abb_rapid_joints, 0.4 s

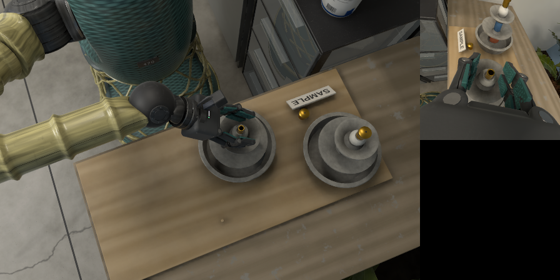R joints 121 35 82 135 81 38 47, 499 150 989, 28 73 -63, 93 -36 0, 50. Torso joints 427. Camera 707 4 1800, -25 8 -97, 33 94 0
MoveAbsJ [121.4,35.5,82.4,135.5,80.8,37.7,47.1], vmax, fine, tool0;
g_MoveTo 50.2;
Set_torso [426.6];

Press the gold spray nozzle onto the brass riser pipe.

MoveAbsJ [121.5,35.7,83.2,135.7,80.8,38.7,48.2], vmax, fine, tool0;
g_MoveTo 50.1;
